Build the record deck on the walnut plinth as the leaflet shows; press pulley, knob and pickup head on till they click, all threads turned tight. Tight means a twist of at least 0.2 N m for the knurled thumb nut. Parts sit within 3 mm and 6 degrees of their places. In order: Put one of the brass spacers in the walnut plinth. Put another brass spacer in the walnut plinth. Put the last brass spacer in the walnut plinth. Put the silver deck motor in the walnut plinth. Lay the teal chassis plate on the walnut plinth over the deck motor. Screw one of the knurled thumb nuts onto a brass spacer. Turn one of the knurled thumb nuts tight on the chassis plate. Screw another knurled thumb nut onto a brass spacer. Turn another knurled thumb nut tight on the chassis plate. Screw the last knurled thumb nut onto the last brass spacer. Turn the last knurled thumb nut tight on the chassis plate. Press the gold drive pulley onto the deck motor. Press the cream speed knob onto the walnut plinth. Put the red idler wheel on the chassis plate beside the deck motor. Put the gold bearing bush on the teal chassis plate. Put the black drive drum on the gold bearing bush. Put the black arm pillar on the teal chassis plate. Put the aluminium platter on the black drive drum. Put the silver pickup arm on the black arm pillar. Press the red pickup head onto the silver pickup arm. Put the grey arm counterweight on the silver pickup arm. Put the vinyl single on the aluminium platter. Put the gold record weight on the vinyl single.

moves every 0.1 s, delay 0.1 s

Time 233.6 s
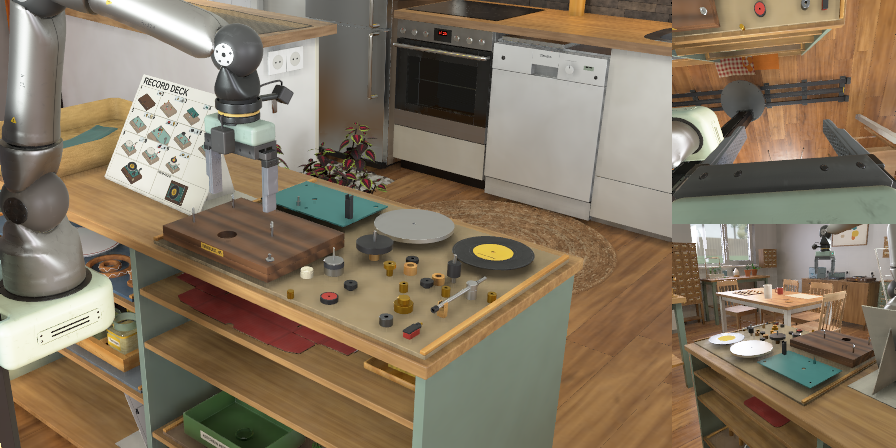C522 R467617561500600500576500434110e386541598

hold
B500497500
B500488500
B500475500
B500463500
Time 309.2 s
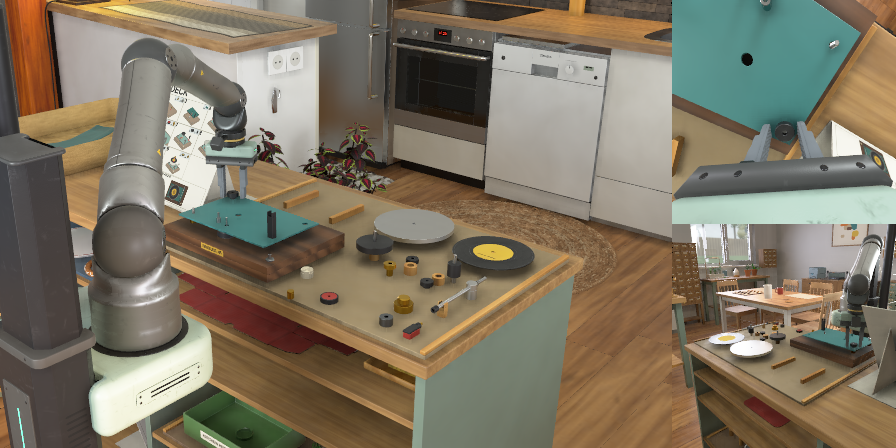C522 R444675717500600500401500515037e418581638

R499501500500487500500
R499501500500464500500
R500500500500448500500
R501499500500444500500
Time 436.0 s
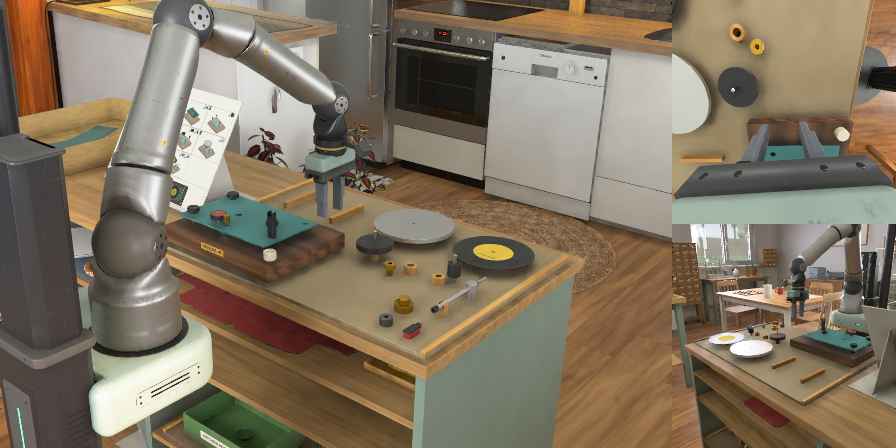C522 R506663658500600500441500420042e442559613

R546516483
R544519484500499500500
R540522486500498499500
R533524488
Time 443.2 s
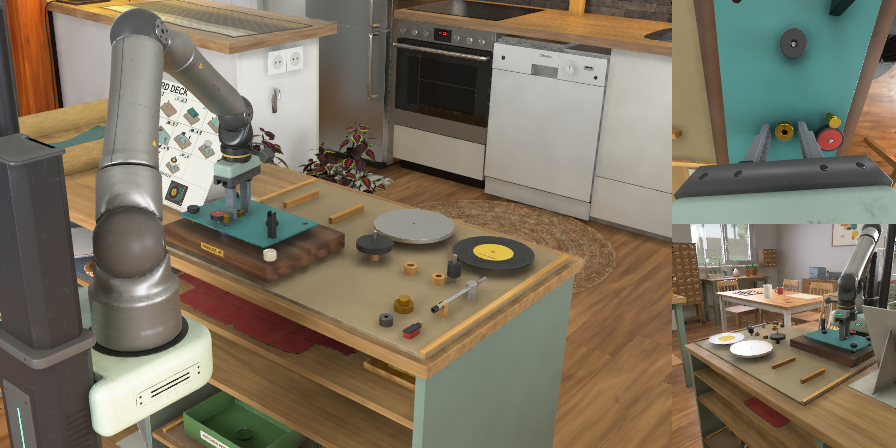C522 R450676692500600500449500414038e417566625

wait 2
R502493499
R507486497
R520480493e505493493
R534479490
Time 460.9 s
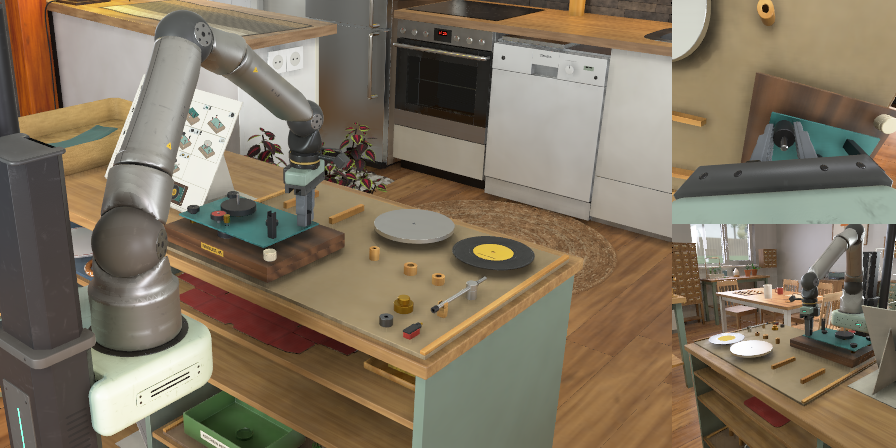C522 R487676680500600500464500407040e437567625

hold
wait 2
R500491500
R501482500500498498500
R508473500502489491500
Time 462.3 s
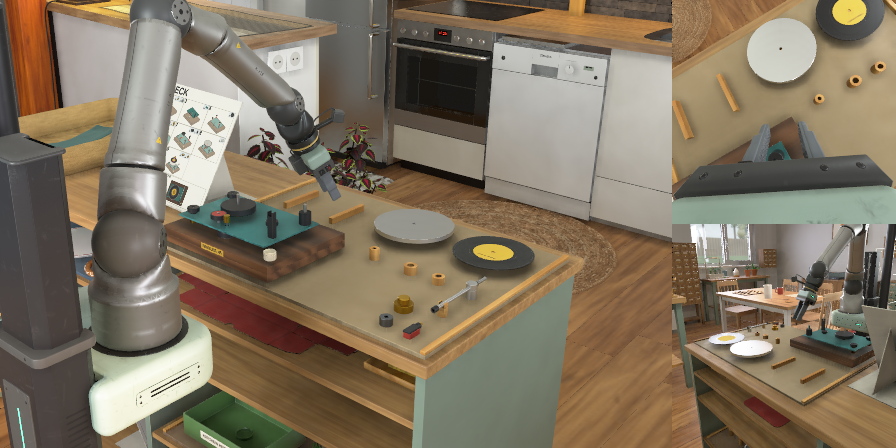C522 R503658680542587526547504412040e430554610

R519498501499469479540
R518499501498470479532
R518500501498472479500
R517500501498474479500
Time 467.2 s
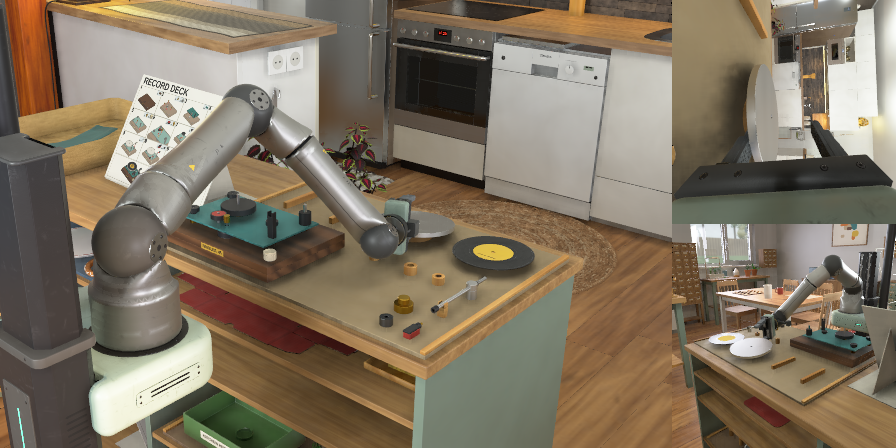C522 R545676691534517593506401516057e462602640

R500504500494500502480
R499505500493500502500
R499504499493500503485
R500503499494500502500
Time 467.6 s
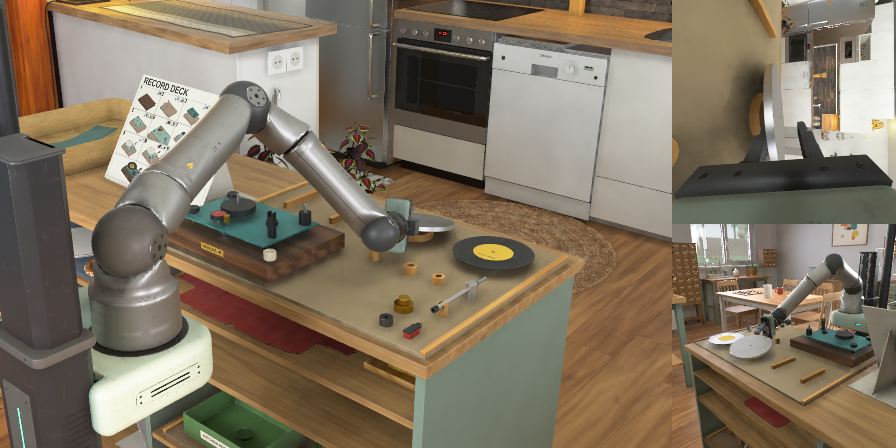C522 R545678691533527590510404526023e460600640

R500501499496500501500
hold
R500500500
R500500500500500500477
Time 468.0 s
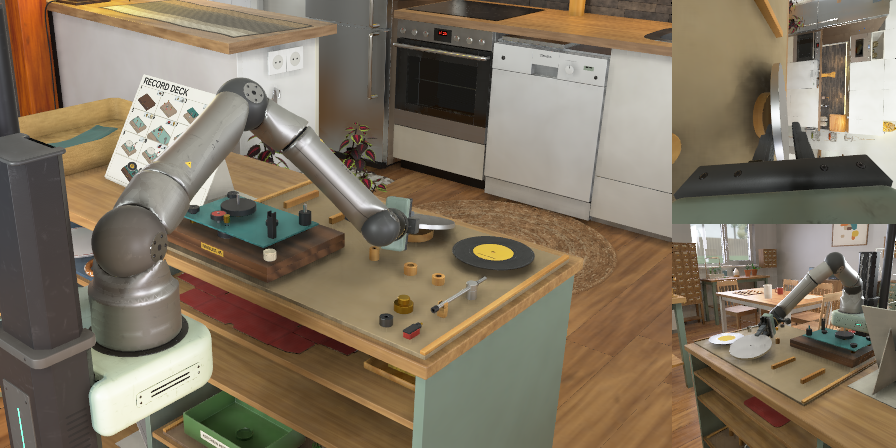C522 R545679691532531589510405529023e459600640

R500500500
hold
hold
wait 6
R500492500
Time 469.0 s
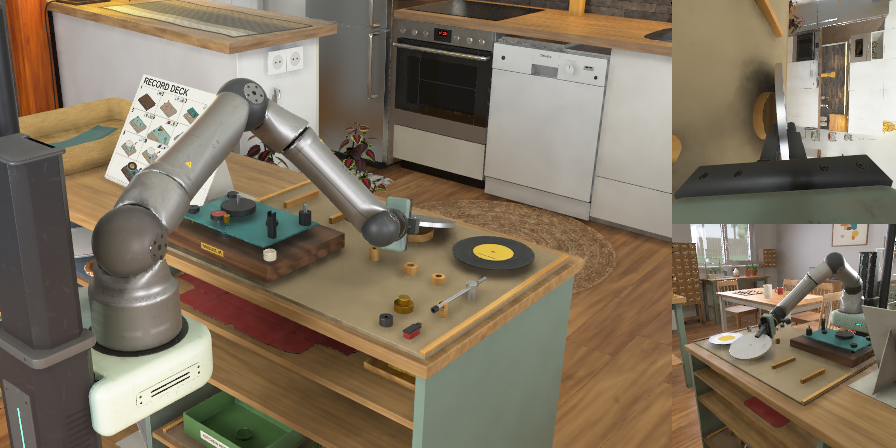C522 R545679691532530590510405529010e459600640

R498482500e492488498
R491467500502502499500e483478497
R481457501505504498500e474469494
R471458501507506497500
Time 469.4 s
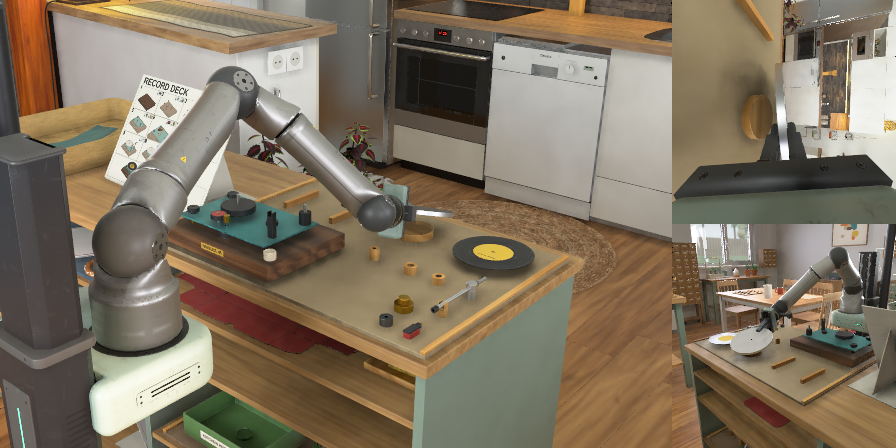C522 R542670691535532588511405529010e455594639

R464465501508509497500
R458471502508510497500
R455474502508510496500
R455478501507511495500
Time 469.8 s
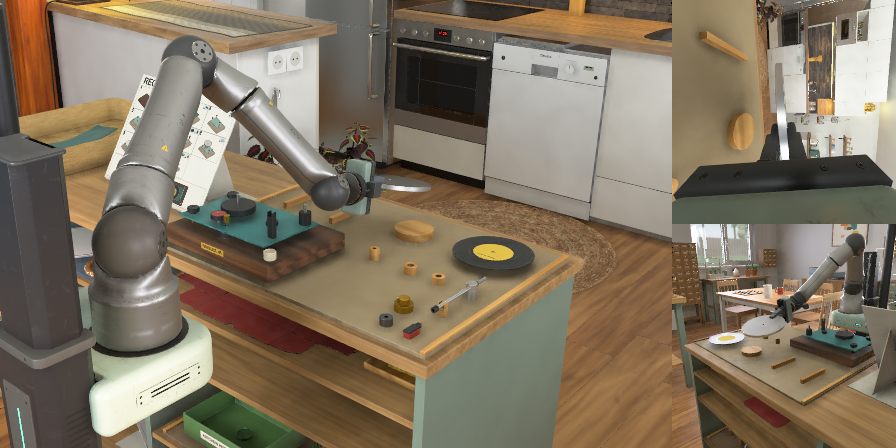C522 R523654691551521584511402518010e431577634

R454481501507512495500
R453483501507513495500e443495494
R453485500506513495500e441500492
R452487500505513495500
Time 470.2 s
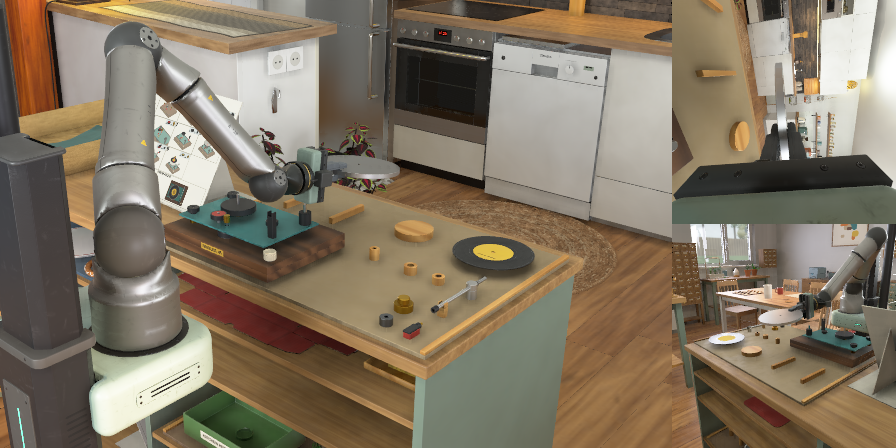C522 R503647691568511572508401508010e406573630

R452488500505513495500
R451490500504513495500
R451492499503514496500
R450495499503513496500e451515481
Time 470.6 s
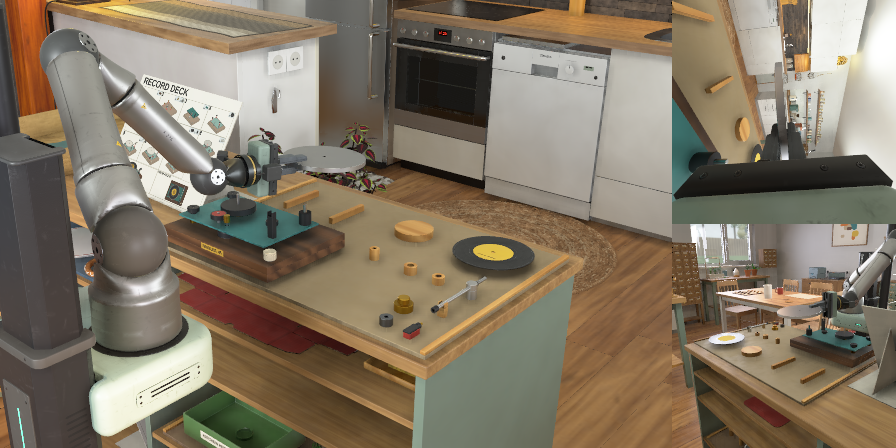C522 R481644691583506555505400503010e380576622

R450496500503512496500e462512482
R450499500502512497500
R449502500501511498500
R450507500500510498500
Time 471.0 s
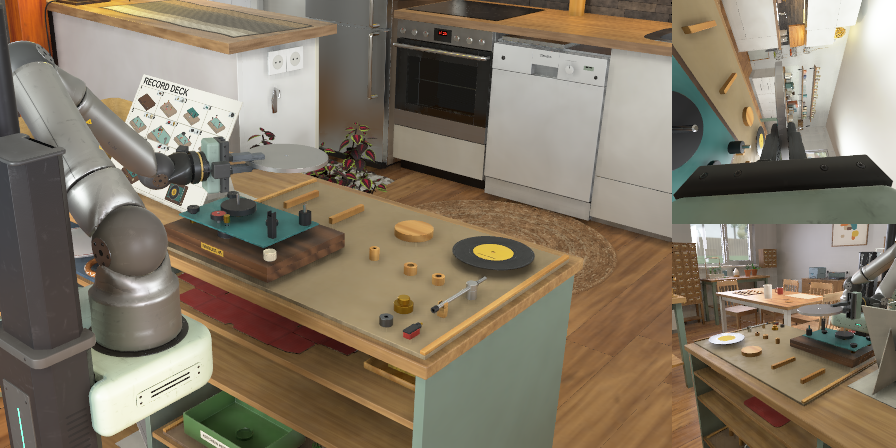C522 R459644690592504538504400501010e367579614

R453511500500510499500
R457518500500508499500
R465523500500506498500
R478521500501504498500
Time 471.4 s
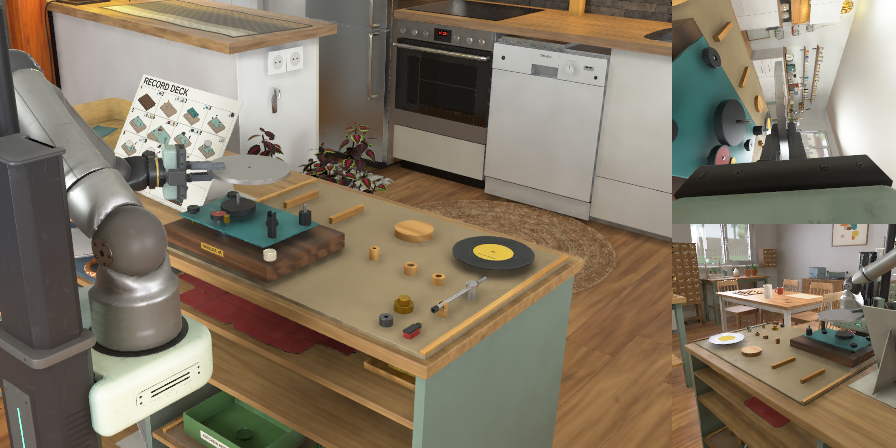C522 R440652690597505525505400501010e363584615

R491517500
R498510499e492515504
R499505500
R499501500
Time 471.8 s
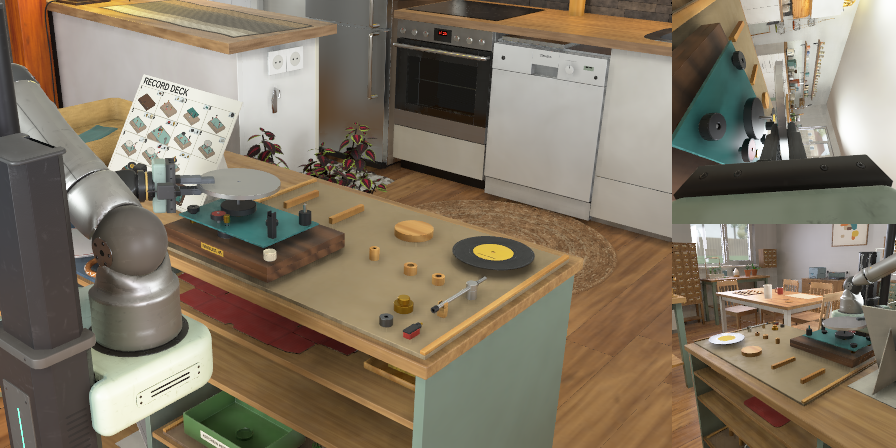C522 R437658690597505524505400501010e361589616

hold
R500498499500500497500
hold
R500498500501500497500
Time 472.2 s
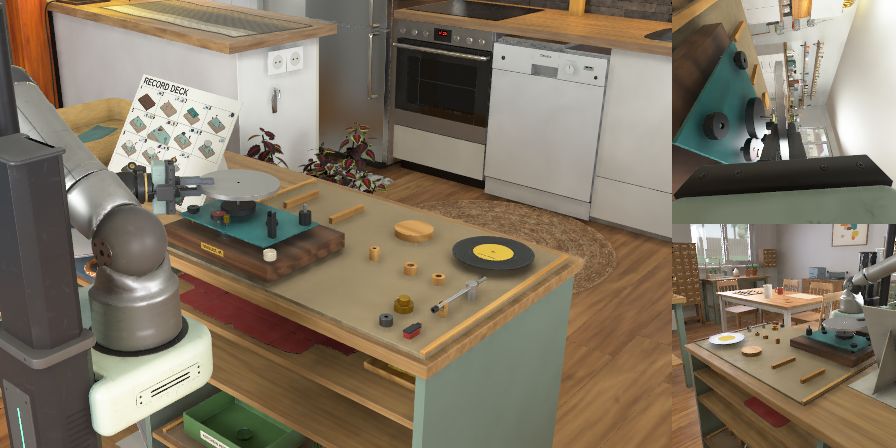C522 R437658690597504524504400501010e361590616

hold
hold
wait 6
R500501498
R499505497
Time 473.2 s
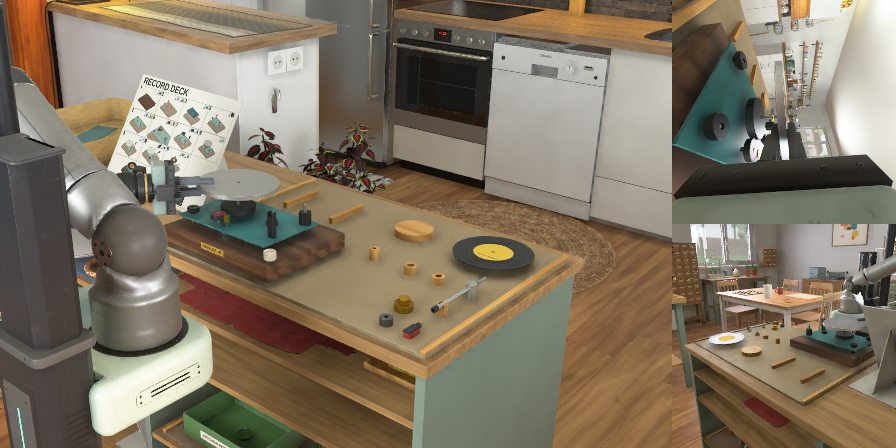C522 R437659689597504524504400501010e360590617

R499507497
R500507498
R500505499
R500504500
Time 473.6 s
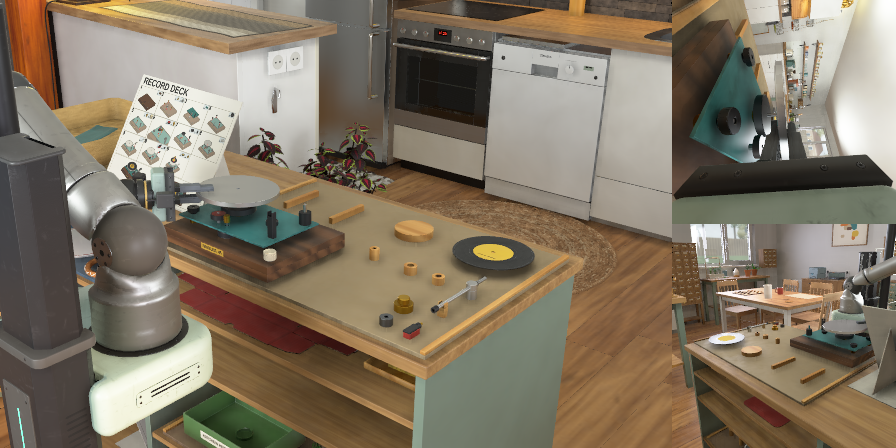C522 R437662689597504524504400501010e360592617

R500506500
R500508500
R500508500
R500507500
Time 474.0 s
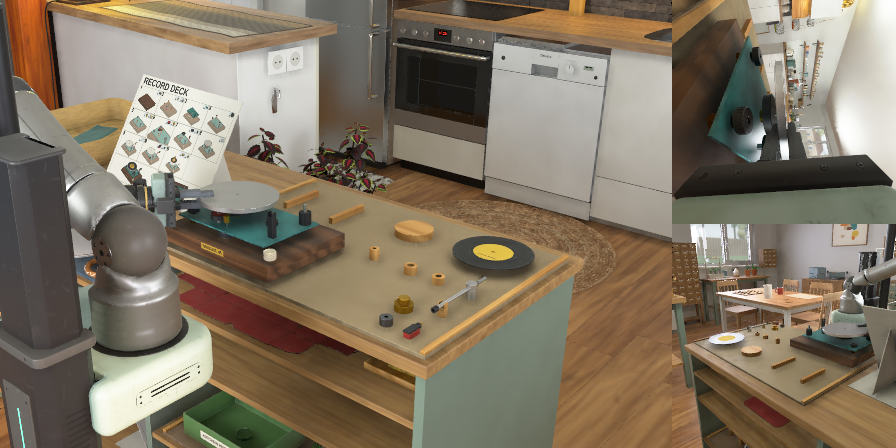C522 R437666689597504524504400501010e359595619

R500504500
R500502500
hold
hold
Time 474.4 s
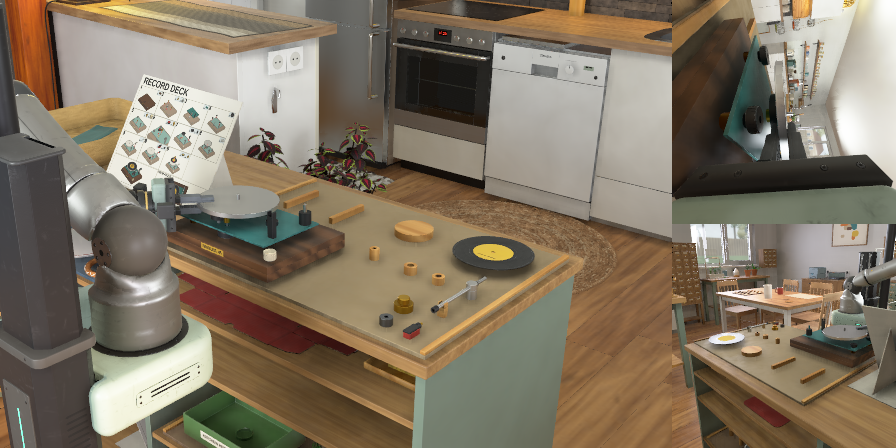C522 R437668689597504524504400501010e359597620

hold
R500499500500500500512
hold
hold
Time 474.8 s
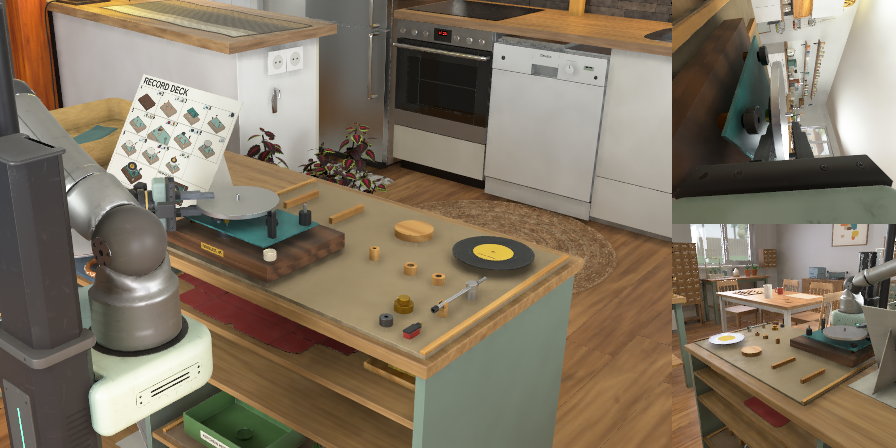C522 R437668689597504524504400501022e359596620

hold
hold
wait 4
R500501500
hold
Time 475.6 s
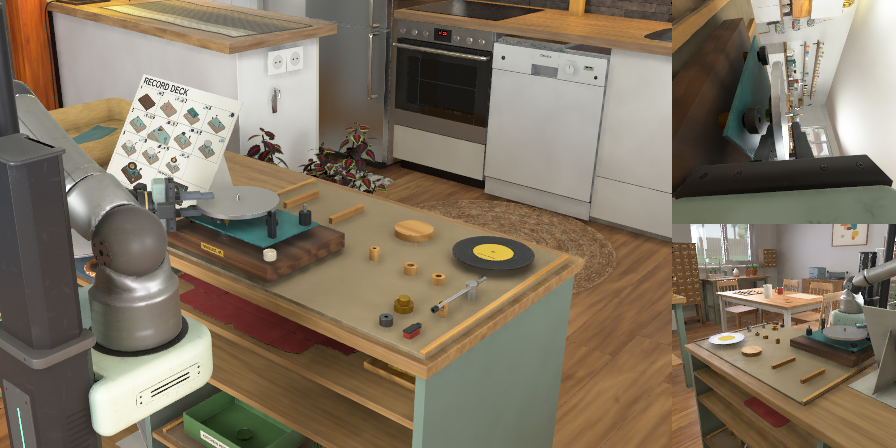C522 R437668689597504524503400501022e359597620

hold
hold
R492500498e494502495
R483500496
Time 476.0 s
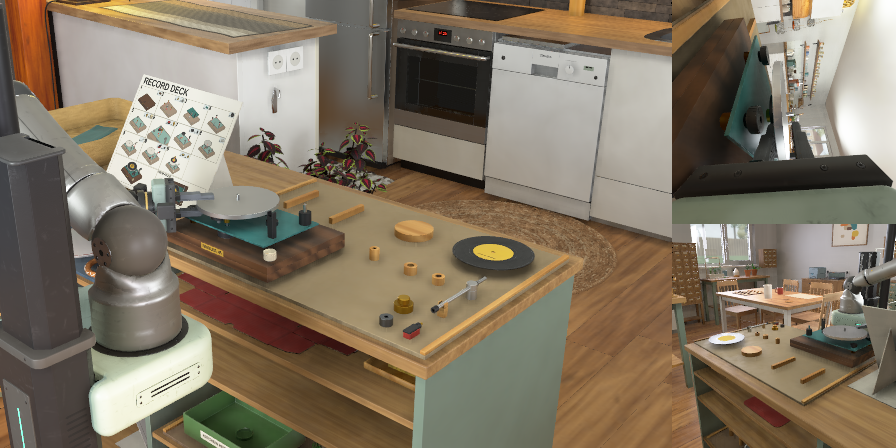C522 R437668689597504524504400501022e359597620

R472499493
R468498492
R473493494
R486486498500499499500
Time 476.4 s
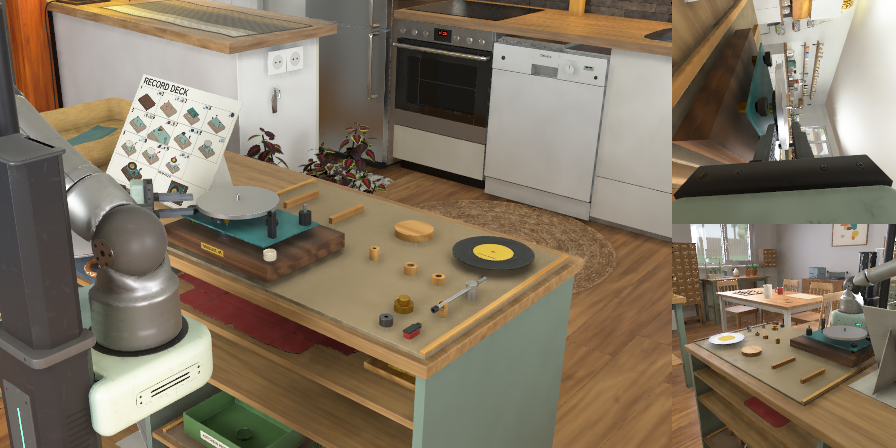C522 R423667685597504524503400501022e355595614

R506476506501496499500e502485491
R523469513502494499500e507482494
R535471517502493500500e512482499
R541477518502492501500e513485503
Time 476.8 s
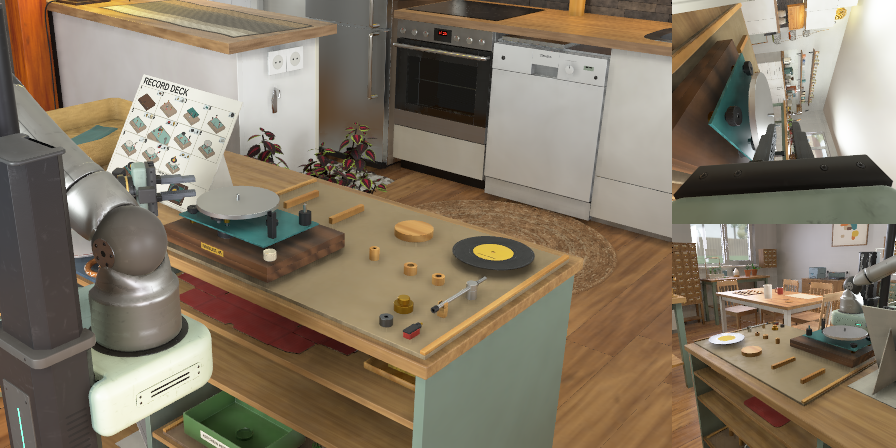C522 R431655690595502532503400499022e358588612

R545483516502491502500e513489505
R547487515502491503500
R548491513502492504500
R549493510502492506500
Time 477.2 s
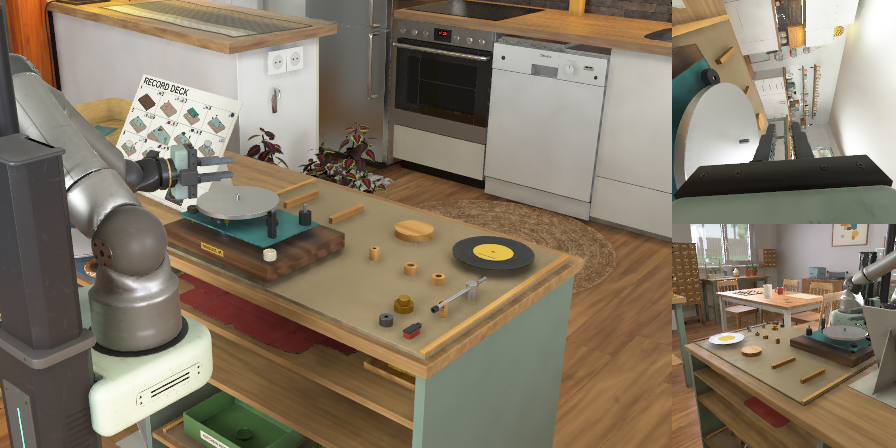C522 R449649697590504543506400496022e363584614

R550495507502492507500
R551497504501493508516
R550500502501494509500
R550501499501495510500
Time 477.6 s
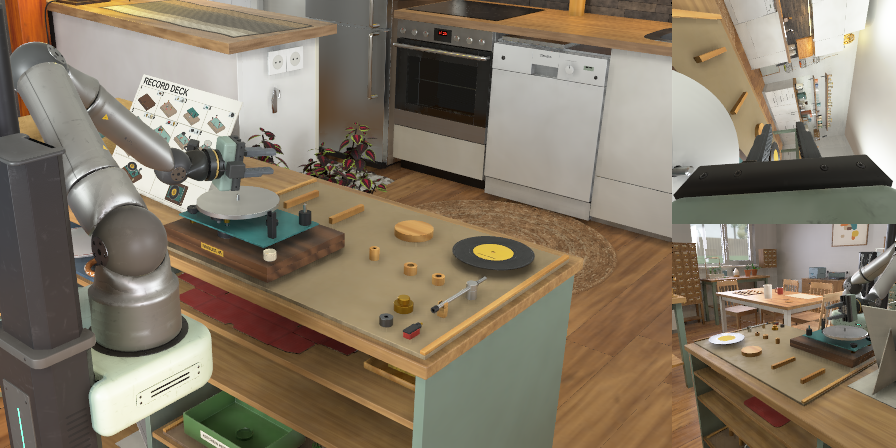C522 R474647700584514553520402495038e377579622

R551502496500496511500
R550503493500497512500
R549505490500498512500
R548505487499499512500
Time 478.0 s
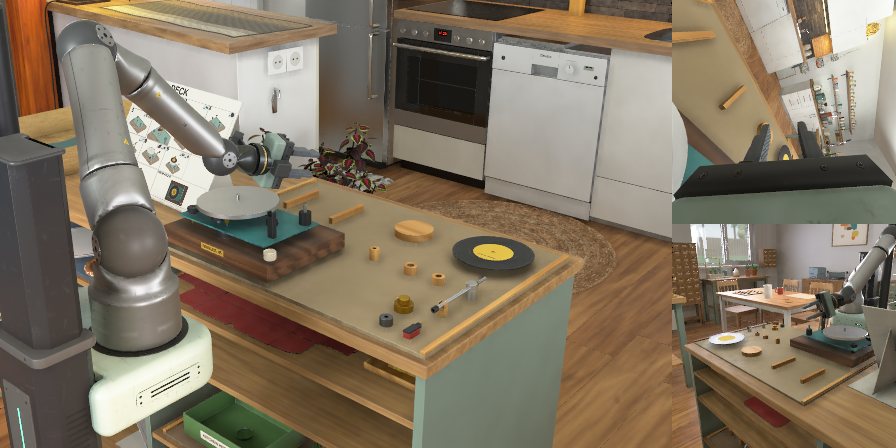C522 R497649697578528556536407496038e400569624

R547506485499500513500
R547507482499501514500
R546508479499502514500
R544508477498504515500
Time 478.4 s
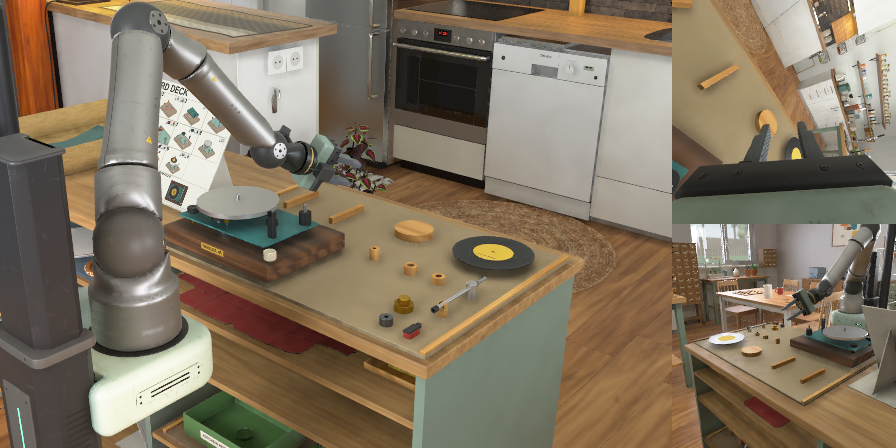C522 R518652689571544554555416496038e425562620

R543509475498505515500
R542509472498506515500
R541510469497508516500
R539511468497509516500
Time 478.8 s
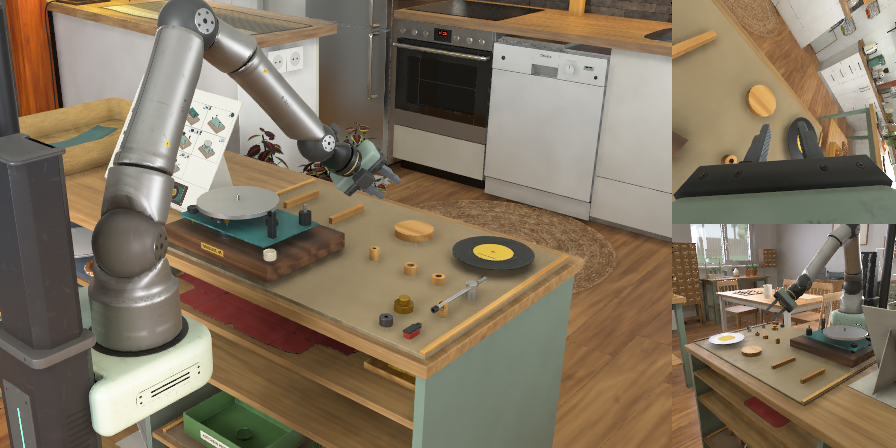C522 R538656677564562545572431493038e445559612

R537512466497510516500
R536512463497511516500
R533513462496513517500
R531515460496515518500
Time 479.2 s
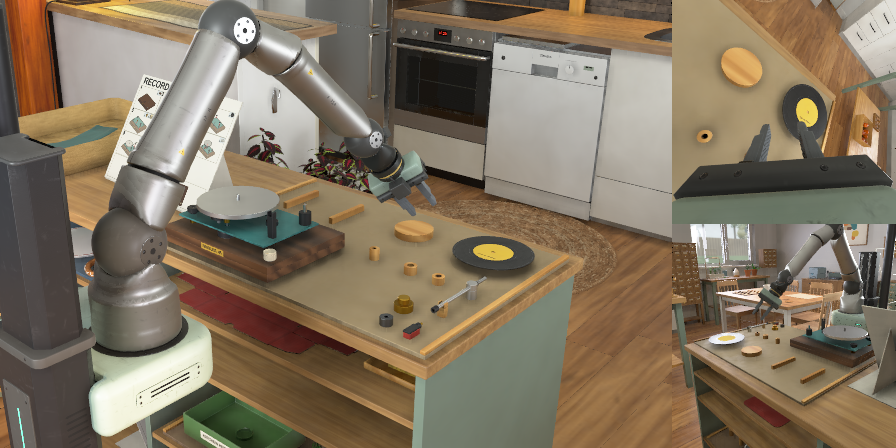C522 R554662660553579531585451481038e463560603

R528516459496516519500e529514495
R526516457496517520500
R523517457495519521500
R520518456494521522500
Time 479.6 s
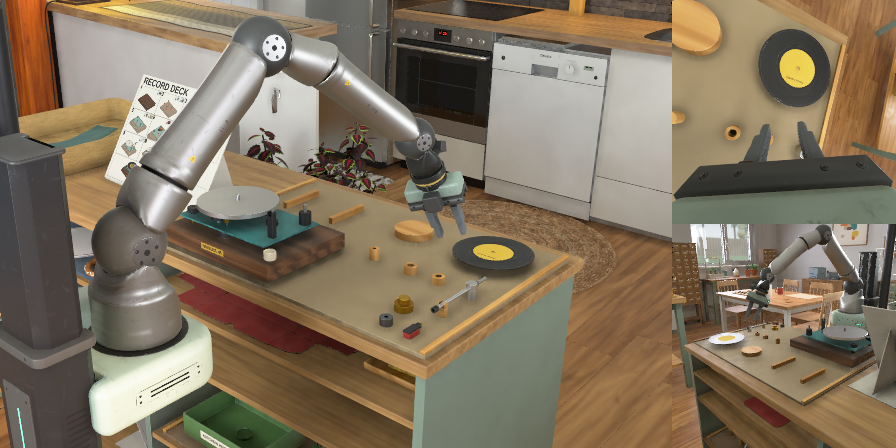C522 R566669641532594514588476460038e476568601

R515519459494520521500
R510518464495518520500
R506514474497514515500
R503511485498509510500
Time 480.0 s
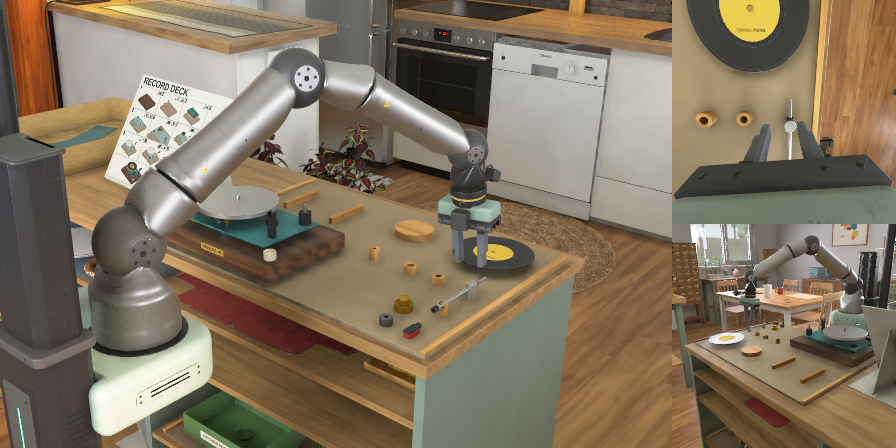C522 R571676626505600502578497438038e489580600

R501506493498504505500
R500504497499502502500
hold
R500500500
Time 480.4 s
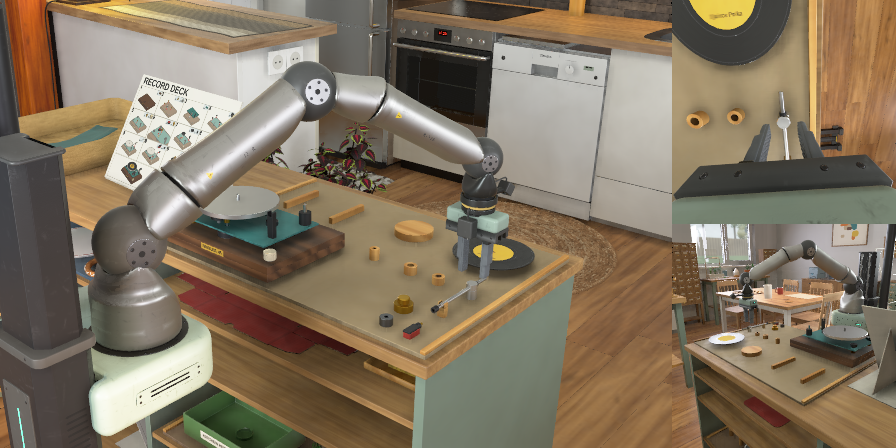C522 R571678624500600500575500434038e492583600

hold
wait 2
R500506500
R500514500
R500521500
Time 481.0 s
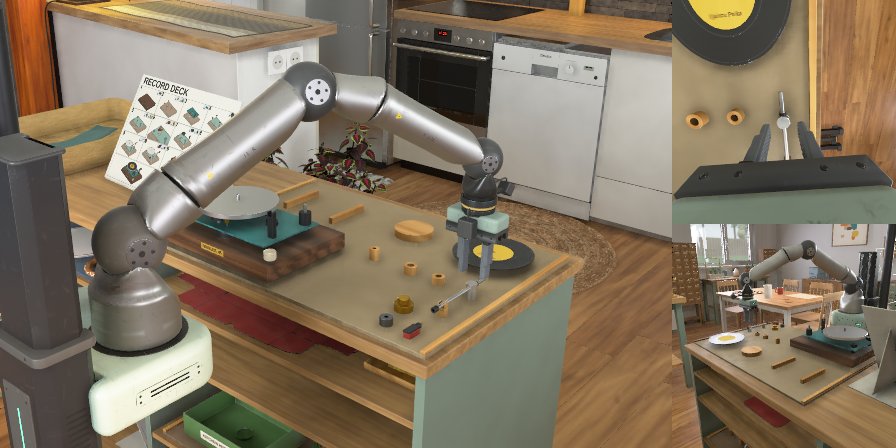C522 R571679624500600500575500434038e492584600

R500524500
R500520500
R500513500
R500507500
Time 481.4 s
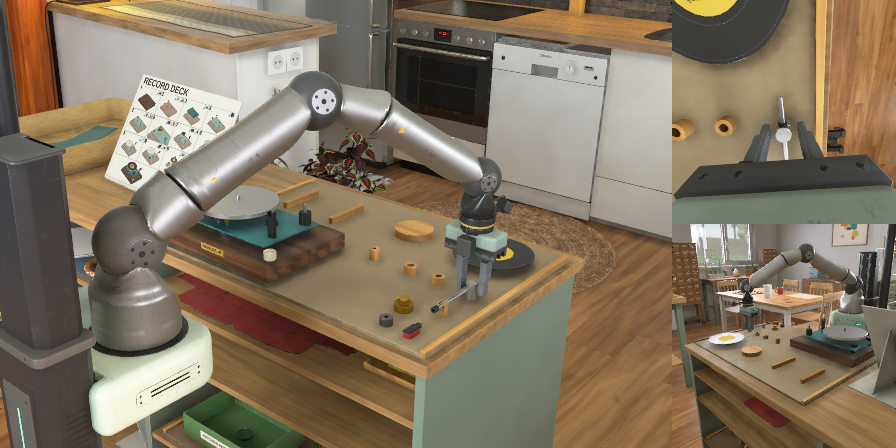C522 R571689624500600500575500434038e494589601

R500503500
hold
hold
R500500500500500500474
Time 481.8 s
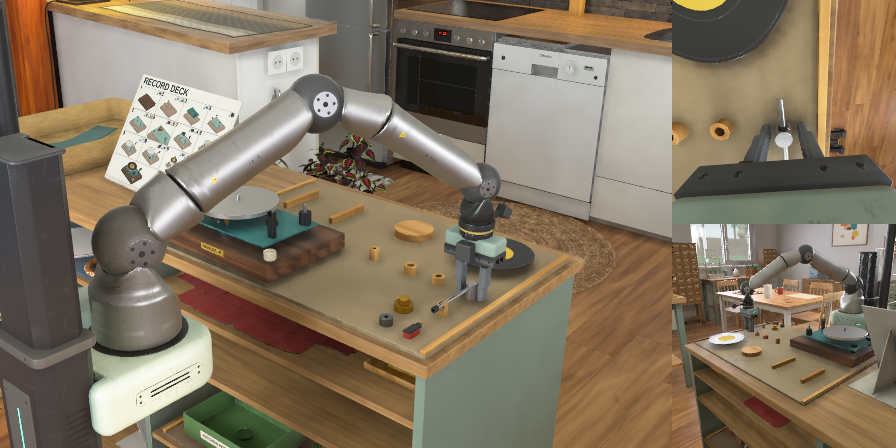C522 R571691624500600500575500434038e495589601

hold
hold
hold
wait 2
R500492500
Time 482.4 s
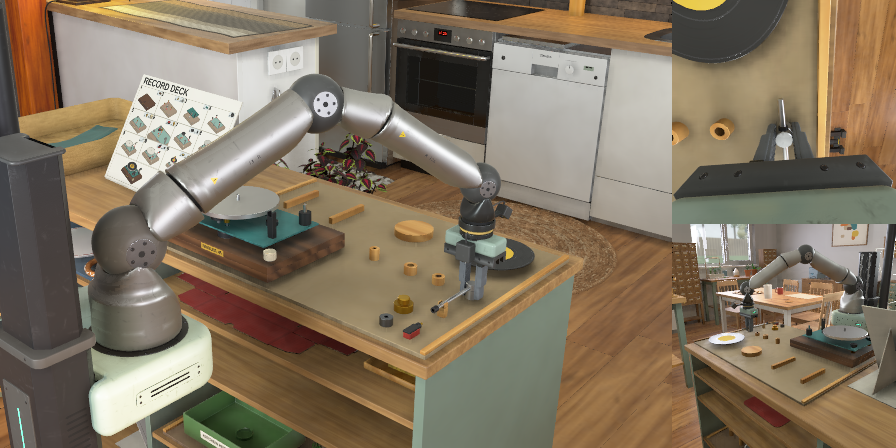C522 R571691624500600500575500434021e495589601

R499483501
R491476506
R481474513
R470475521
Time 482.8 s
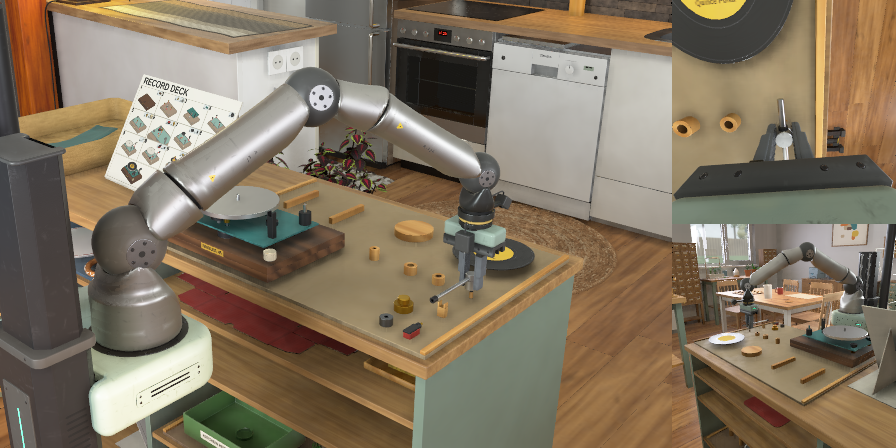C522 R568683626500600500575500434021e490582601

R462478525
R459481528
R458483529
R458485529
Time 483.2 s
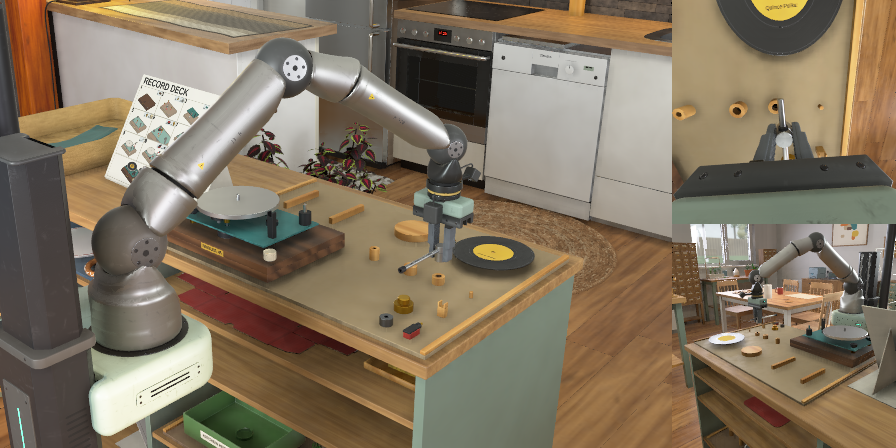C522 R551673637501600500575499434021e476571605

R457486529e470484509
R457486529e470486508
R457487529e472487506
R458488529e474488505
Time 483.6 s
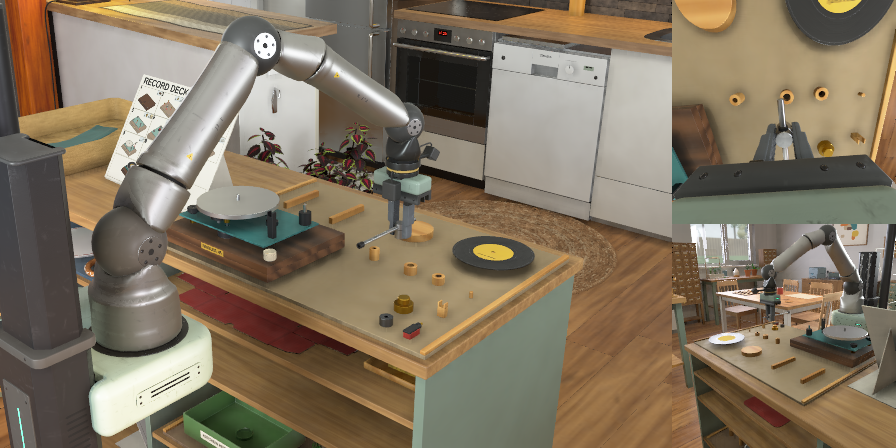C522 R532667650500600500575500434021e463564608

R458488529e475490505
R457489529
R457490529
R457490530
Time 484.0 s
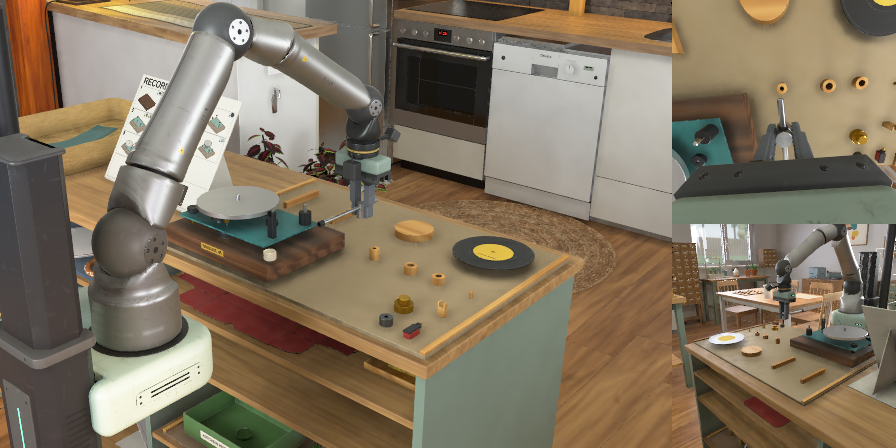C522 R513662663500600500575500434021e452560610

R457491530
R460493528
R464495524
R474498518
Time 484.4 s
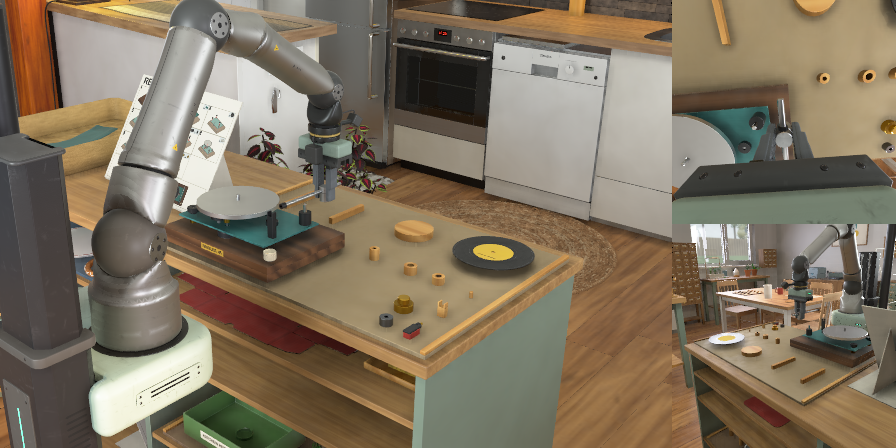C522 R494658676500600500575500434021e444559613

R483500511
R492502506
R496502502
hold
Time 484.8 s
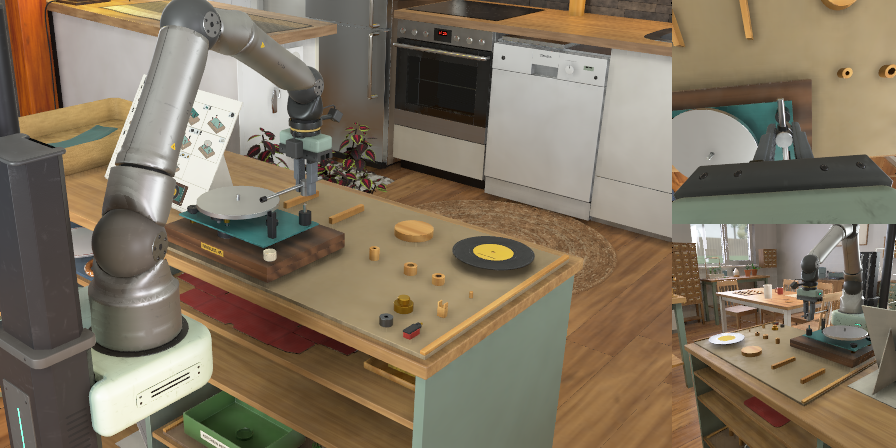C522 R487658680500600500575500434021e442559614

R500500500
hold
hold
hold
R500505500
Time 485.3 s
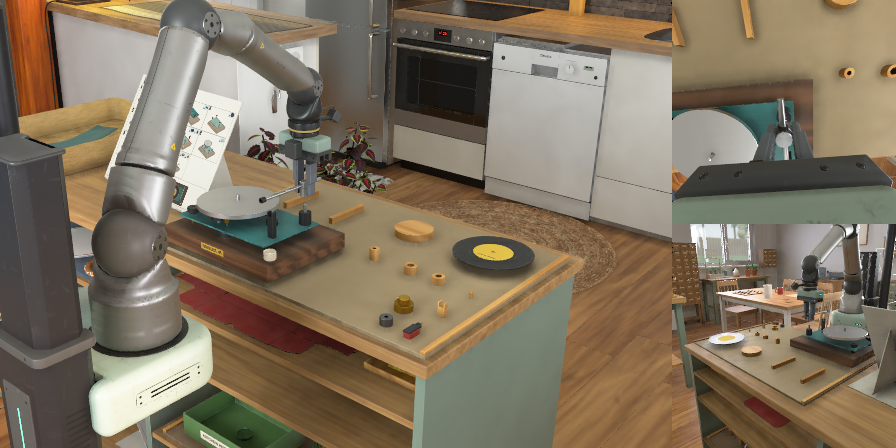C522 R487659680500600500575500434021e442559614

R500511500
R501512500
R501510500
R500510500
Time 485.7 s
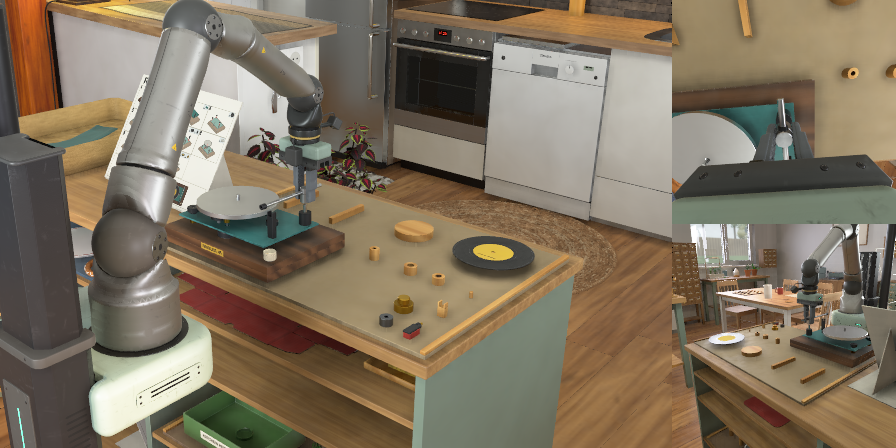C522 R488663680500600500575500434021e443561615

R500510500
R500508500
R500507500
R500505500
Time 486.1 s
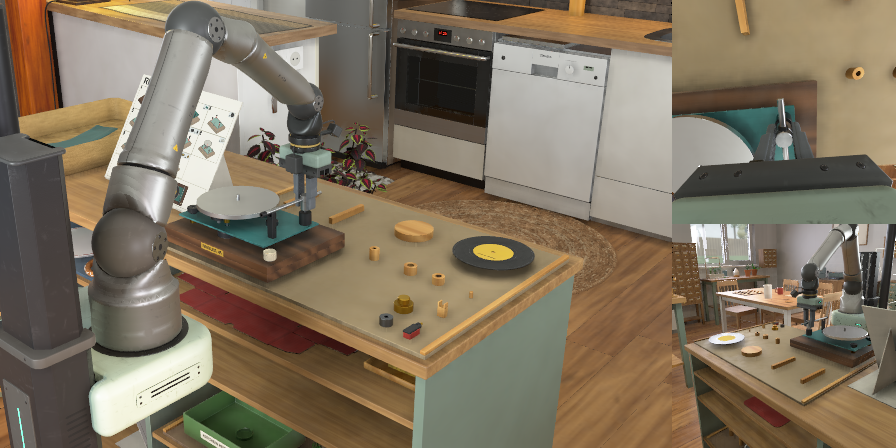C522 R487667680500600500575500434021e443562617

R500503500
hold
hold
hold
R500500500500500500513
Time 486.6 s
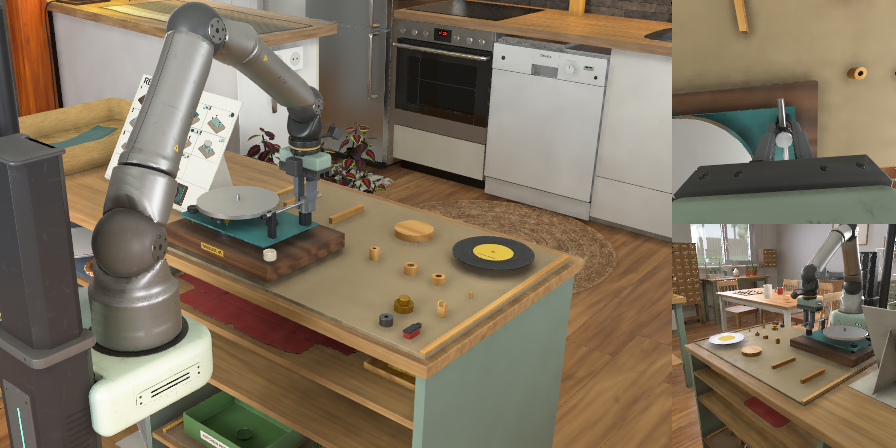C522 R487668680500600500575500434021e443562617

hold
hold
hold
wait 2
R500492500
